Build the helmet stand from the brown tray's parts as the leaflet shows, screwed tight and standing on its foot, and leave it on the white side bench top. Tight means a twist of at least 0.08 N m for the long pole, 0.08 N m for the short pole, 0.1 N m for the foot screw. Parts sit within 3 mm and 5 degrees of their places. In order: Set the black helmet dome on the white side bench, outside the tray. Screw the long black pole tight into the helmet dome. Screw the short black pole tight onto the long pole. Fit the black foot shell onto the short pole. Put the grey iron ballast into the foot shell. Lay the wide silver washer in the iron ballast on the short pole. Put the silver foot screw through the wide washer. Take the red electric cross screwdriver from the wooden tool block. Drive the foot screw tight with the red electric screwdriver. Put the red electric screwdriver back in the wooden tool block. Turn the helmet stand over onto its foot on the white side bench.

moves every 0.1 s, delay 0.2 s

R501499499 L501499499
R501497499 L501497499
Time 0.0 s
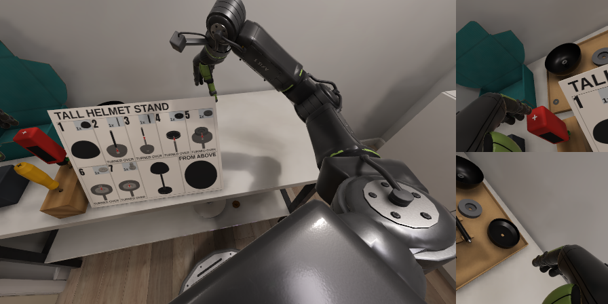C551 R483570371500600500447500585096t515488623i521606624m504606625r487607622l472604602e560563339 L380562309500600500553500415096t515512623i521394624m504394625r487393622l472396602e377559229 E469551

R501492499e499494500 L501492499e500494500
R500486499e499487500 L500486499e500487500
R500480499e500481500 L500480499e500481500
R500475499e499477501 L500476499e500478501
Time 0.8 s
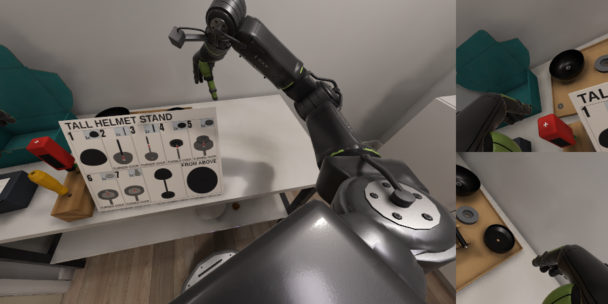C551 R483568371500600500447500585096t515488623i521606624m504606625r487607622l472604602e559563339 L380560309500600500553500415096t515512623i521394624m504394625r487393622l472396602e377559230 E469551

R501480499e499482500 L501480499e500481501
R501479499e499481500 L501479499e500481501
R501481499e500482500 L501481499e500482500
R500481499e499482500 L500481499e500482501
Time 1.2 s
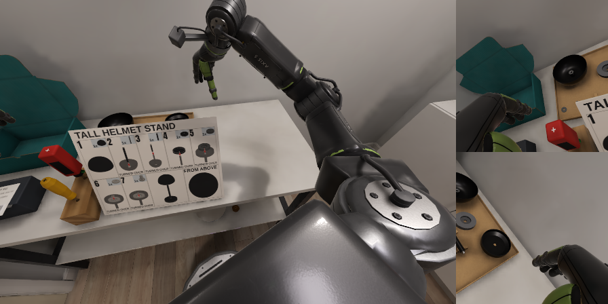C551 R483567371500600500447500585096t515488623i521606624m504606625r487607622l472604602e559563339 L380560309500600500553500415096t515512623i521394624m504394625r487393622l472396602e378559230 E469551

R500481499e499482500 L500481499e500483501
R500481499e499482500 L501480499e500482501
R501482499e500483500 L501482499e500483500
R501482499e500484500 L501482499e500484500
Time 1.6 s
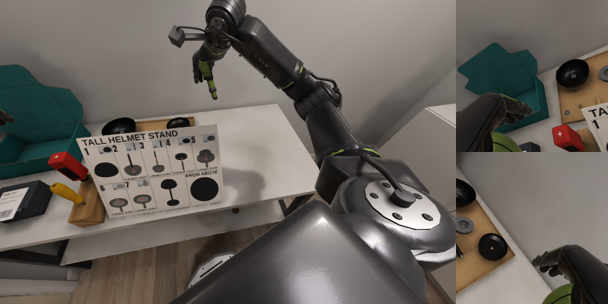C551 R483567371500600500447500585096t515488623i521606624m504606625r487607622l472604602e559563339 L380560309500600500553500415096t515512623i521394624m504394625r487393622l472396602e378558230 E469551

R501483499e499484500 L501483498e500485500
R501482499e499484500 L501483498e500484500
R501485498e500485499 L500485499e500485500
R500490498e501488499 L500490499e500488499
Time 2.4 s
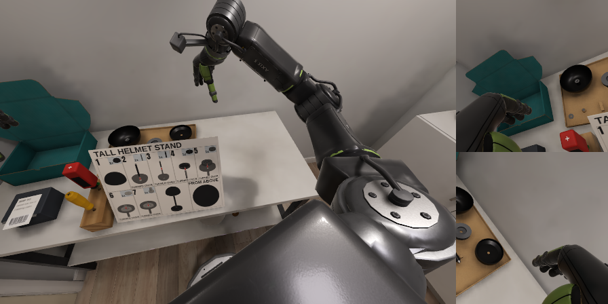C551 R483570371500600500447500585096t515488623i521606624m504606625r487607622l472604602e560563339 L380563309500600500553500415096t515512623i521394624m504394625r487393622l472396602e378559229 E469551

R501498499
B500500499
B500502494
B499504487
B498506479
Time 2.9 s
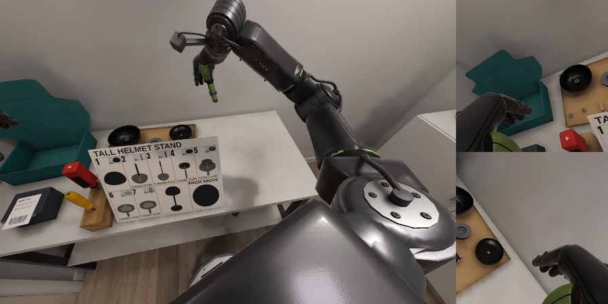C551 R483570371500600500447500585096t515488623i521606624m504606625r487607622l472604602e560563339 L380562309500600500553500415096t515512623i521394624m504394625r487393622l472396602e377559229 E469551

B498508471
B498510464
B497511458
B496513451
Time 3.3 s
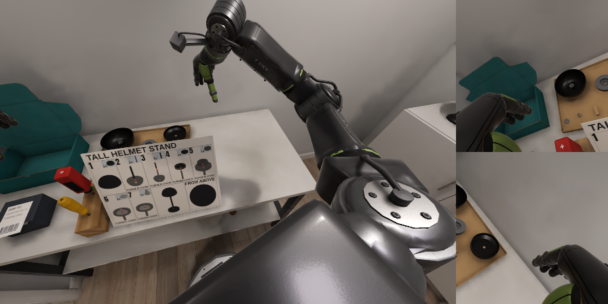C551 R483570371500600500447500585096t515488623i521606624m504606625r487607622l472604602e560563339 L380562309500600500553500415096t515512623i521394624m504394625r487393622l472396602e377559229 E469551

B496515444
B496517439
B496518434
B496520430
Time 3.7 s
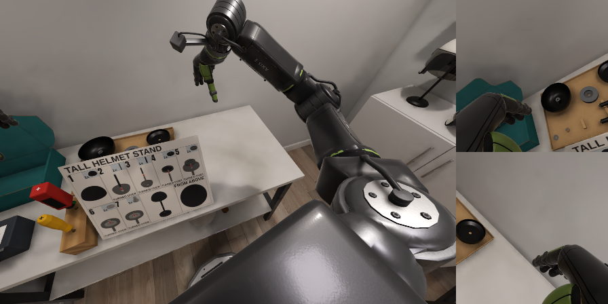C551 R483570371500600500447500585096t515488623i521606624m504606625r487607622l472604602e560563339 L380562309500600500553500415096t515512623i521394624m504394625r487393622l472396602e377559229 E469551

B496521425
R500499499 B495521422
B495522419
B495523417
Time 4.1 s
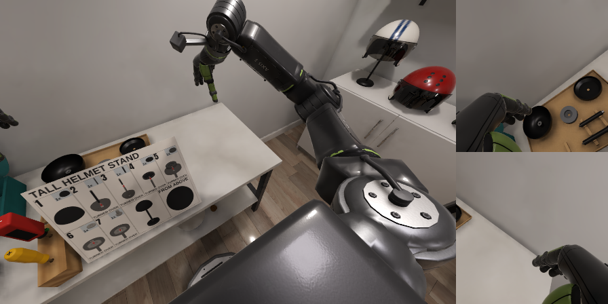C551 R483570371500600500447500585096t515488623i521606624m504606625r487607622l472604602e560563339 L380562309500600500553500415096t515512623i521394624m504394625r487393622l472396602e377559229 E469551

B495523416
B495523416
B495524416
B495524415
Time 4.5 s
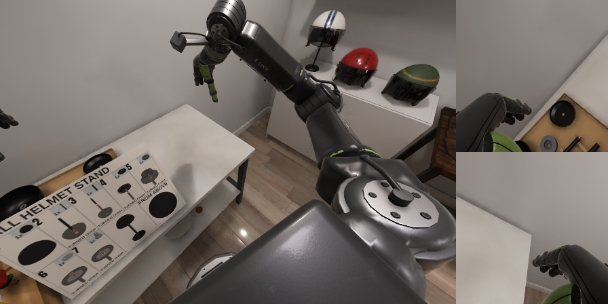C551 R483570371500600500447500585096t515488623i521606624m504606625r487607622l472604602e560563339 L380562309500600500553500415096t515512623i521394624m504394625r487393622l472396602e377559229 E469551

B495523417
B496522420
B496522421
B496520425
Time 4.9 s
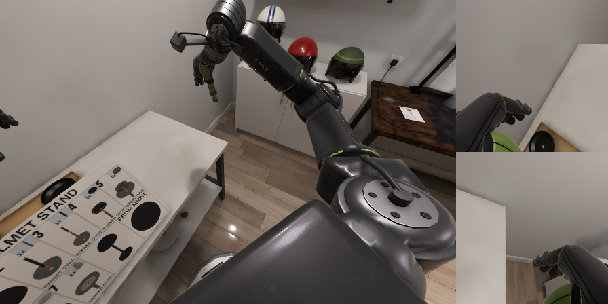C551 R483570371500600500447500585096t515488623i521606624m504606625r487607622l472604602e560563339 L380562309500600500553500415096t515512623i521394624m504394625r487393622l472396602e378559229 E469551

B495519428
B496518434
B496517438
B496516443
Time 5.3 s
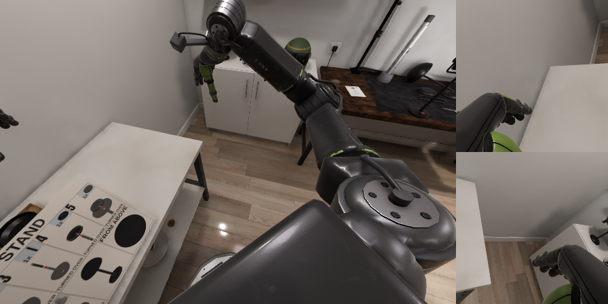C551 R483570371500600500447500585096t515488623i521606624m504606625r487607622l472604602e560563339 L380562309500600500553499415096t515512623i521394624m504394625r487393622l472396602e378559229 E469551

B496514449
B497512456
B498510462
B498508470
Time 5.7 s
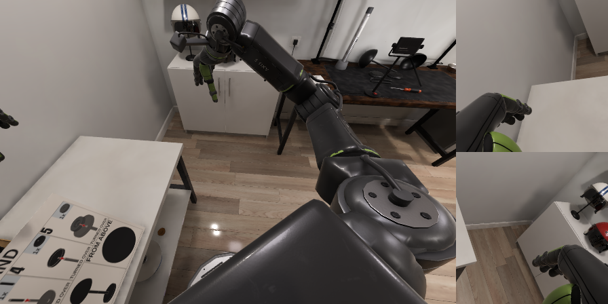C551 R483570371500600500447500585096t515488623i521606624m504606625r487607622l472604602e560563339 L380562309500600500553500415096t515512623i521394624m504394625r487393622l472396602e378559229 E469551

B498507477
B499505485
B500502492
hold
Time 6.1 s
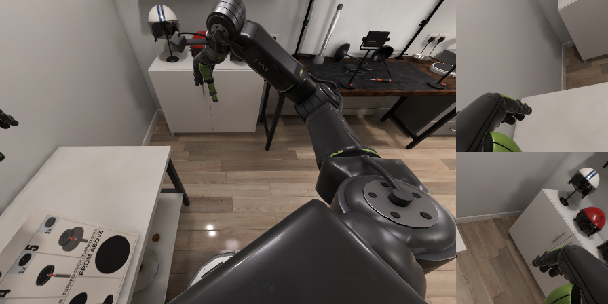C551 R483570371500600500447500585096t515488623i521606624m504606625r487607622l472604602e560563339 L380562309500600500553500415096t515512623i521394624m504394625r487393622l472396602e378559229 E469551

hold
hold
hold
hold
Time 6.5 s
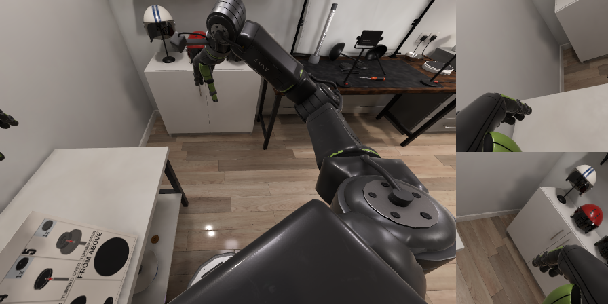C551 R483570371500600500447500585096t515488623i521606624m504606625r487607622l472604602e560563339 L380562309500600500553500415096t515512623i521394624m504394625r487393622l472396602e378559229 E469551

E503500
E518499
E544497
E577495
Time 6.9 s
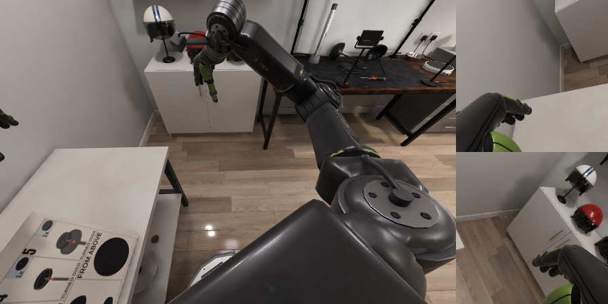C551 R483570371500600500447500585096t515488623i521606624m504606625r487607622l472604602e560563339 L381562309500600500553500415096t515512623i521394624m504394625r487393622l472396602e377559229 E469551

E609493
E633492
E647491
E649491
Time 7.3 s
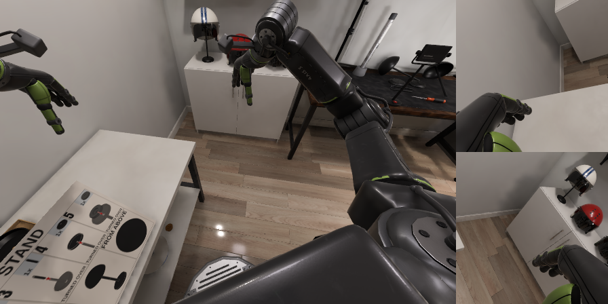C550 R521570370500600500471500596096t515488623i521606624m504606625r487607622l472604602e587563319 L406563338500600500529500404096t515512623i521394624m504394625r487393622l472396602e382559261 E484550

E638492
E616493
E585495
E550497
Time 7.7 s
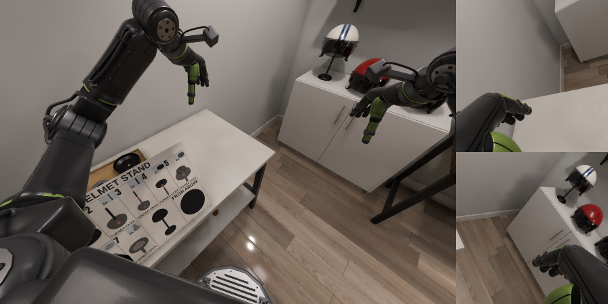C548 R600571332500600500533500594096t515488623i521606624m504606625r487607622l472604602e623564252 L487563373500600500467500406096t515512623i521394624m504394625r487393622l472396602e423560325 E520547

hold
hold
hold
hold
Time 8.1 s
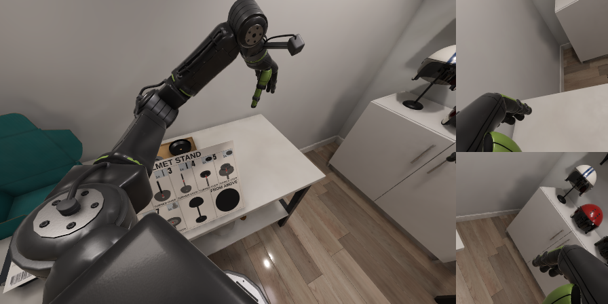C547 R625571299500600500559500581096t515488623i521606624m504606625r487607622l472604602e625565215 L530564371500600500441500419096t515512623i521394624m504394625r487393622l472396602e454560343 E536546

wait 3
Lr500503501
Li501500500m501500500r500525500l501510505
Li502500500m502500500r501555484l504540505
Li502500500r502557458l507562483
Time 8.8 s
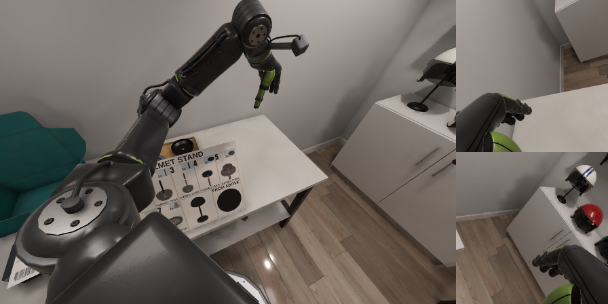C547 R626571298500600500559500581096t515488623i521606624m504606625r487607622l472604602e625565214 L531564370500600500441500419096t515512623i521394624m504394625r487396622l472396602e455560344 E537546

Lr502535448l506550456
Lr501511468l503521457
Ll500501478
Lr501500498l500499495
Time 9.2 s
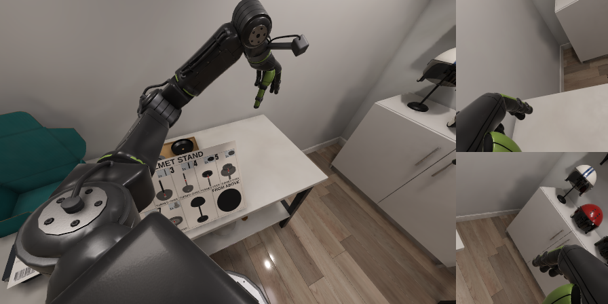C547 R626571298500600500559500581096t515488623i521606624m504606625r487607622l472604602e625565214 L531564370500600500441500419096t515512623i523395624m506394625r489460574l479463575e455560344 E537546

L497500499500499500500t500494501i500509501m500507500r500500495l500499496
L486505500501494501500t500488501i500515501m500512500
L474510502502488501500t500487501i500513500m500512500
L465513502503485501500t500488500i501511500m500512500
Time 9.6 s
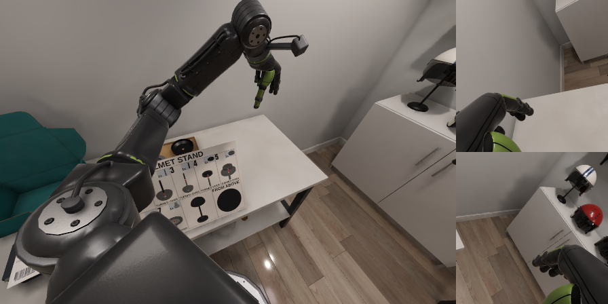C547 R626571298500600500559500581096t515488623i521606624m504606625r487607622l472604602e625565214 L530564370500600500442500419094t515508624i523401625m506398625r490460567l479461561e455560343 E537546

L461515503503483502500t500487500i501512500m500512500
L459516503503482502500t500487500i500512500m500512500
L460516503503482502500t500488500i500512500m500512500
L461516503503482502500t500490500i500505500m500512500
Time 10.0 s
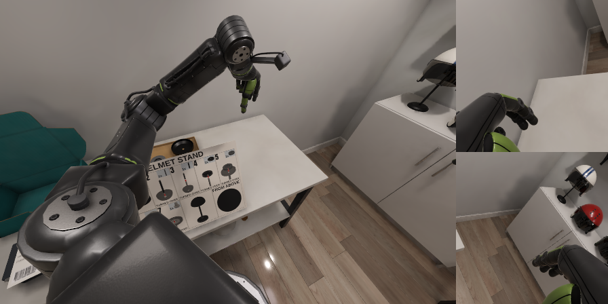C547 R626571298500600500559500581096t515488623i521606624m504606625r487607622l472604602e625565214 L515570372497600504462502407060t515491624i524418625m506415625r490460566l478460560e444563342 E537546

L462515503503482503500t500497500i500505500m501505500
L461516503503482503500t500498500m501504500
L461516503503482502500t500501500i500501500m500501500
L460516503503482502500t500493499i500503499m500505499r500499499l501500499
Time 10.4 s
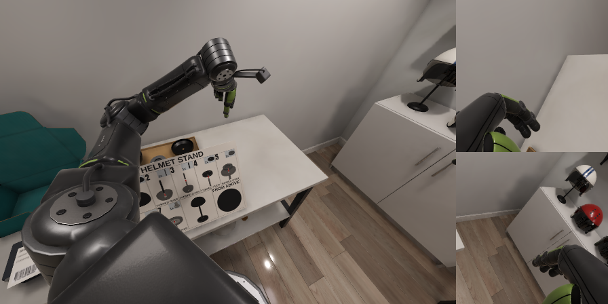C547 R626571298500600500559500581096t515488623i521606624m504606625r487607622l472604602e625565214 L498578374492599507488506401040t515481624i524427625m506426625r490460566l478460560e432565338 E537546

L461515503503482502500t500499500i500501500m500501500r500499500l500501500
L461516503503482502500t500493499i500503500m500503499r500500499l500500499
L461516503503483503500t500501500i500499500m500498500r500500501l500500501
L461515503503483503500t500501500
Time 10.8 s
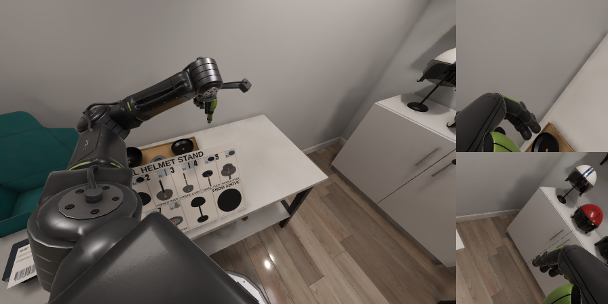C547 R626571298500600500559500581096t515488623i521606624m504606625r487607622l472604602e625565214 L481585376488599509515511402034t515478624i524429625m507430625r490460566l478461559e421566333 E537546

L461516503503482502500
L461516503504482502500
L461516503504482503500
L461515503503482502500
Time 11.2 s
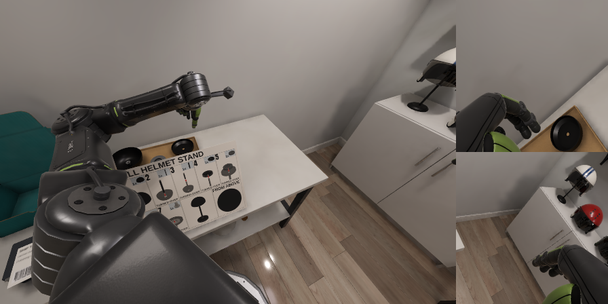C547 R626571298500600500559500581096t515488623i521606624m504606625r487607622l472604602e625565214 L464592378482598510540516410035t515478624i524429625m507428625r490460566l478461560e412564327 E537546

L461516503503481502500
L461516503503482502500
L461516503503482502500
L461515503503482502500
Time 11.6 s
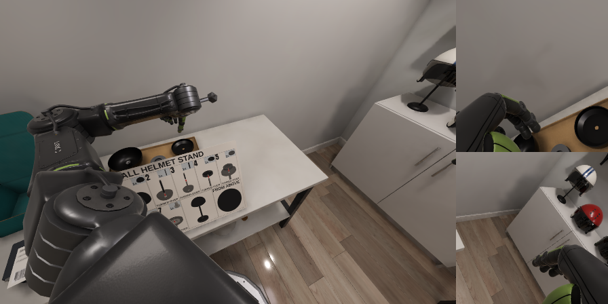C547 R626571298500600500559500581096t515488623i521606624m504606625r487607622l472604602e625565215 L447600379477597509562522424035t515478624i524429625m507428625r490460566l478461560e406561322 E537546

L463515503503482503500
L465516503503482503500
L467516503504482502500
L470516502504482502500
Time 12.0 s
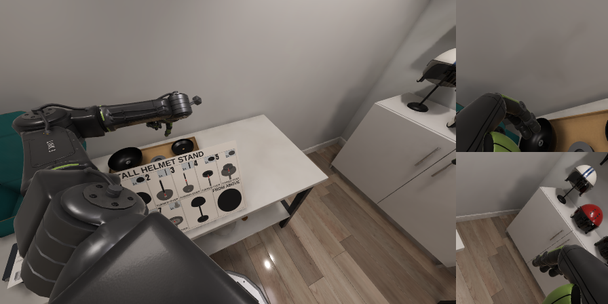C547 R626571298500600500559500581096t515488623i521606624m504606625r487607622l472604602e625565215 L431607381471596506579527445035t515478624i524429625m507428625r490460566l478461560e403558319 E537546

L473516502503482502500
L475517502503482502500
L477516502504482503500
L478516501504482503500e509511507
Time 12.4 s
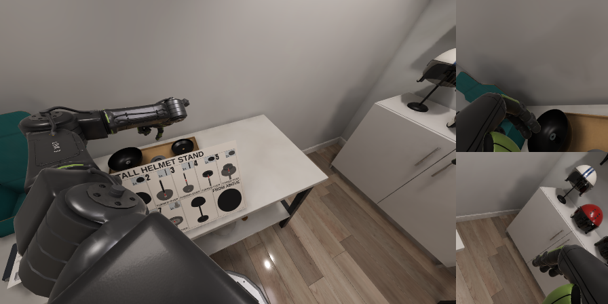C547 R626571298500600500559500581096t515488623i521606624m504606625r487607622l472604602e625565215 L418614383468595503590531469035t515478624i524429625m507428625r490460566l478461560e403560320 E537546

L479517501503482502500
L480517502504483502500
L480519501503484502500
L481523500503487502500
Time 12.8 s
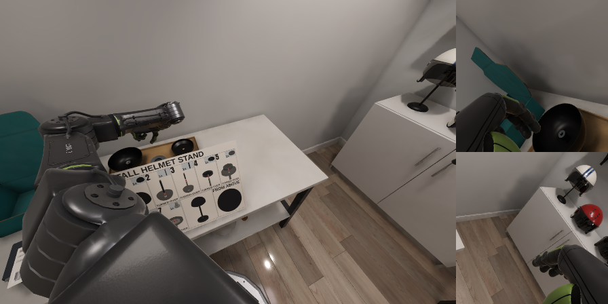C547 R626571298500600500559500581096t515488623i521606624m504606625r487607622l472604602e625565214 L408622384465594498593535495035t515478624i524429625m507428625r490460566l478461560e407565322 E537546

L483526499502491501500
L486526498
L490520497
L495511497
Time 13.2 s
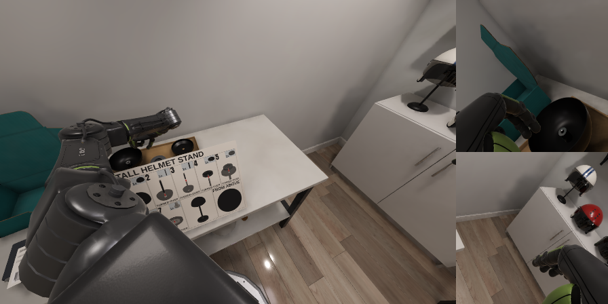C547 R626571298500600500559500581096t515488623i521606624m504606625r487607622l472604602e625565214 L400633384463593495592537513035t515478624i524429625m507428625r490460566l478461560e411572324 E537546

hold
hold
hold
hold
hold
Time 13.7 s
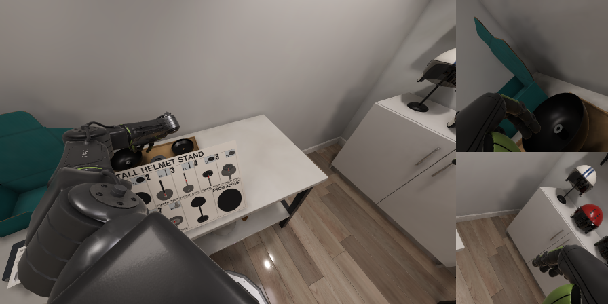C547 R626571298500600500559500581096t515488623i521606624m504606625r487607622l472604602e625565214 L398638384463593495592537512035t515478624i524429625m507428625r490460566l478461560e412574324 E537546

L500497498
hold
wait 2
Le502497503
Le502493504
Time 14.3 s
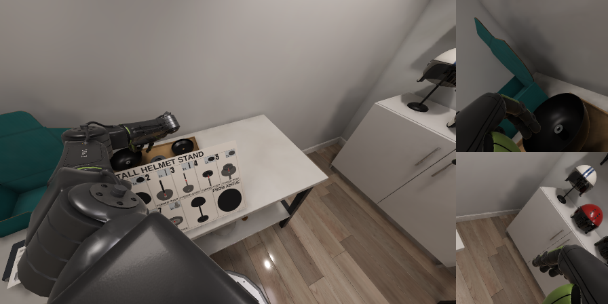C547 R626571298500600500559500581096t515488623i521606624m504606625r487607622l472604602e625565214 L398637383463593495592537512035t515478624i524429625m507428625r490460566l478461560e411574324 E537546

Le503491506
hold
Le503492505
Le503491505
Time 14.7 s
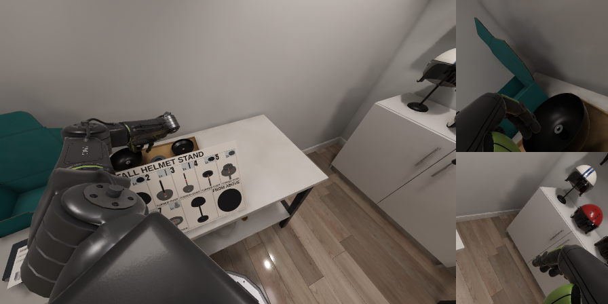C547 R626571298500600500559500581096t515488623i521606624m504606625r487607622l472604602e625565214 L398637383463593495592537512035t515478624i524429625m507428625r490460566l478461560e412571325 E537546

Le503490505
hold
Le504493505
hold
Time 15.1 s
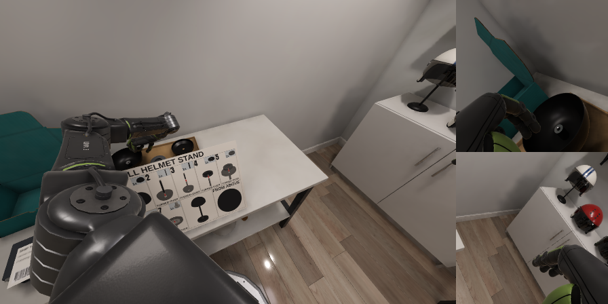C547 R626571298500600500559500581096t515488623i521606624m504606625r487607622l472604602e625565214 L398637383463593495592537512035t515478624i524429625m507428625r490460566l478461560e413567326 E537546

Le505492506
hold
hold
hold
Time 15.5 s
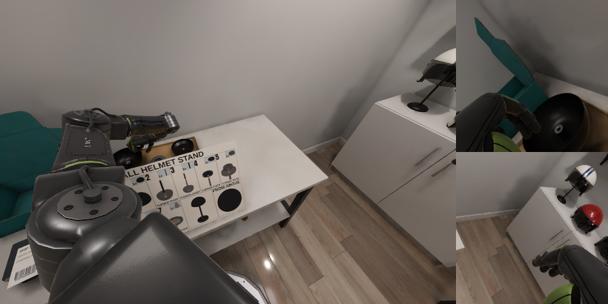C547 R626571298500600500559500581096t515488623i521606624m504606625r487607622l472604602e625565214 L398638383463593495592537512035t515478624i524429625m507428625r490460566l478461560e414564328 E537546

hold
L495508500e506501504
L491519502
L489524503
L489524502
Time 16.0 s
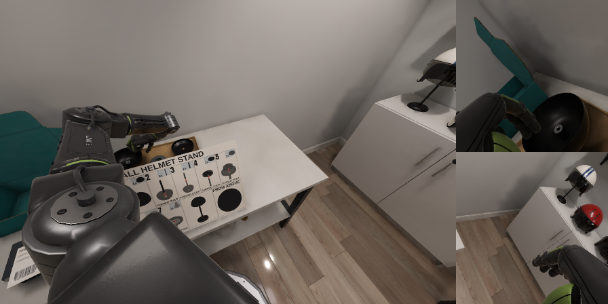C547 R626571298500600500559500581096t515488623i521606624m504606625r487607622l472604602e625565215 L398639384463593495592537512035t515478624i524429625m507428625r490460566l478461560e415563329 E537546

L491519501
L493516500
L494513499
L495512498
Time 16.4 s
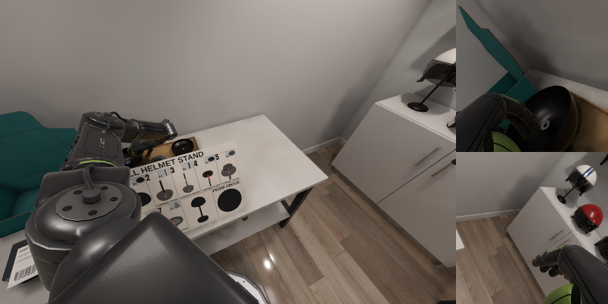C547 R626571298500600500559500581096t515488623i521606624m504606625r487607622l472604602e625565214 L393649385463593495592537512035t515478624i524429625m507428625r490460566l478461560e419569330 E537546

L497507498
hold
hold
hold
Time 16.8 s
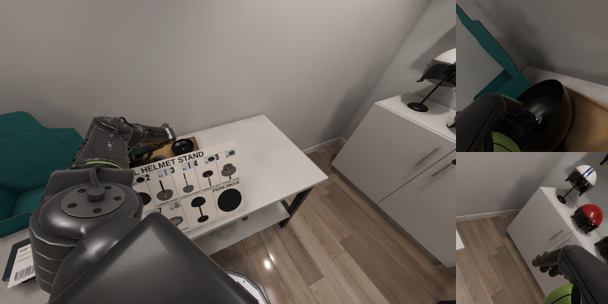C547 R626571298500600500559500581096t515488623i521606624m504606625r487607622l472604602e625565214 L391655385463593495592537512035t515478624i524429625m507428625r490460566l478461560e422572331 E537546

Lt500496500i500504500m500504500
hold
Lt500496500m500504500
Lt500497500i500504500m500504500
Lt500497500m500504500
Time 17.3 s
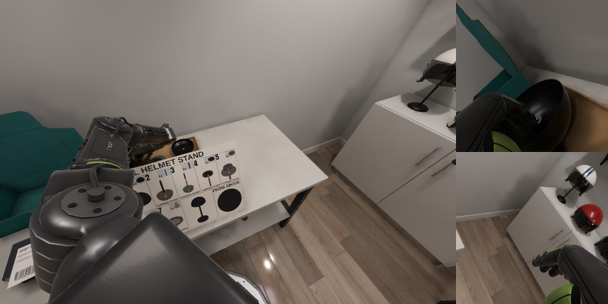C547 R626571298500600500559500581096t515488623i521606624m504606625r487607622l472604602e625565214 L391655385463593495592537512029t515475624i524432625m506431625r490460566l478461560e422572331 E537546

Lt500497500i500504500m500504500
Lt500497500i500504500m500504500
Lt500497500i500504500m500504500
Lt500497500i500504500m500504500
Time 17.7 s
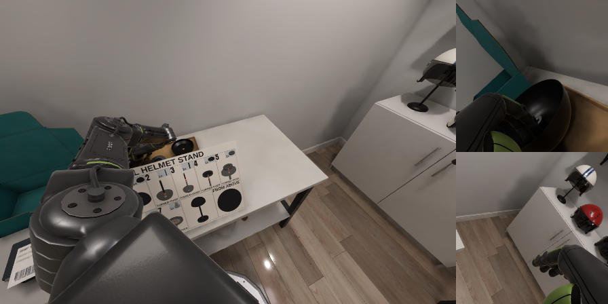C547 R626571298500600500559500581096t515488623i521606624m504606625r487607622l472604602e625565214 L391655385463593495592537512021t515472624i524436625m506436625r490460566l478461560e422572331 E537546

Lt500502500i500504500m500504500
Li500504500m500504500
Li500504500m500504500
Li500504500m500505500
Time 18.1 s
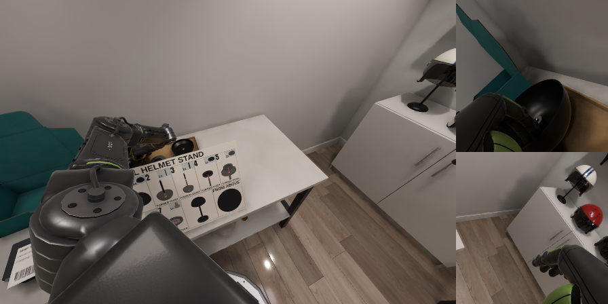C547 R626571298500600500559500581096t515488623i521606624m504606625r487607622l472604602e625565214 L391655385463593495592537512014t515469624i524441625m506441625r490460566l478461560e422572331 E537546

Li500504500m500505500
Li500505500m500505500
Lt500497500i499500500m500501500
Lt500491498i499502498m499502498r500500498l501500498
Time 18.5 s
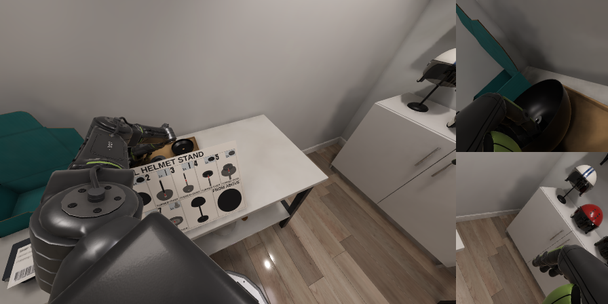C547 R626571298500600500559500581096t515488623i521606624m504606625r487607622l472604602e625565214 L391655385463593495592537512011t515472624i524446625m506447625r490460566l478461560e422572331 E537546

Lt501486497i498504498m499504497r500500497l501500497
Lt501485495i499506497m499506496r500500497
Lr500500497l501500497
Lt501490497i499506498m500507497r500500497
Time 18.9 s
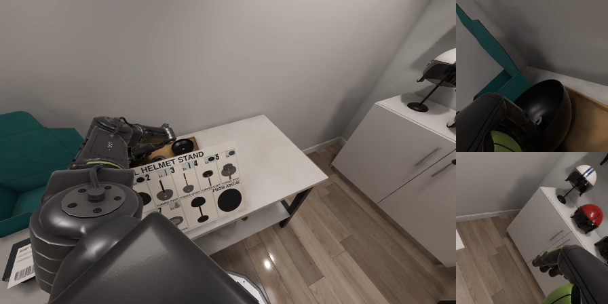C547 R626571298500600500559500581096t515488623i521606624m504606625r487607622l472604602e625565214 L391655385463593495592537512001t516464623i523448624m506449624r490460565l479461558e422572331 E537546

Lr500500497l500500498
Lt501490497i498507498r500500497l500500498
Lt501488496i498507498m499507497l500500498
Lr500499497l500499498
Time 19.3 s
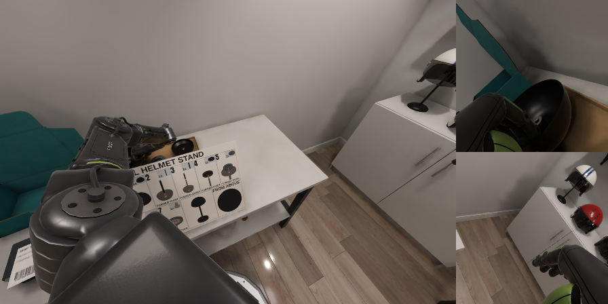C547 R626571298500600500559500581096t515488623i521606624m504606625r487607622l472604602e625565214 L391655385463593495592537512000t516463623i523449624m506450624r490460561l479461555e422572331 E537546

L500492499
L500481498
L502472498t501487496i499507497m499507497r500499499l500499498
L505468499498500500500
L516468501495501498500
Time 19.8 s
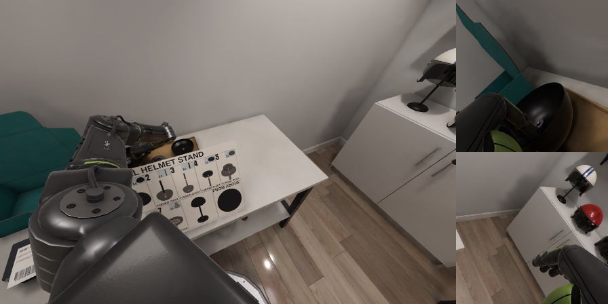C547 R626571298500600500559500581096t515488623i521606624m504606625r487607622l472604602e625565214 L391652385463593495592537512000t516463623i523450625m506451624r490459558l478460553e420570330 E537546

L529469503491502495500i498508497m500508495r500499499
L540472505489503494500
L546472506488504494500
L548473505488506495500e520493513
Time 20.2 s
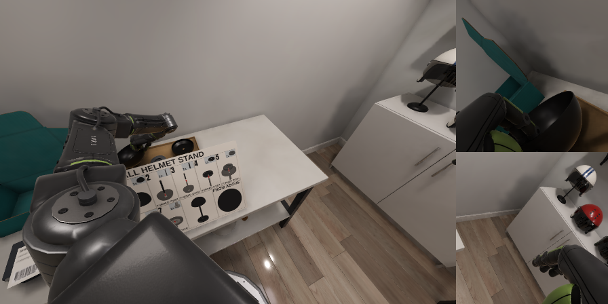C547 R626571298500600500559500581096t515488623i521606624m504606625r487607622l472604602e626565214 L398639386467594489594534508000t515464623i523450625m505450626r490458557l478459551e417564330 E537546

L547474504489507495500e521492513
L547475504491508496500e521492511
L549476505493509496500
L550477506495511497500
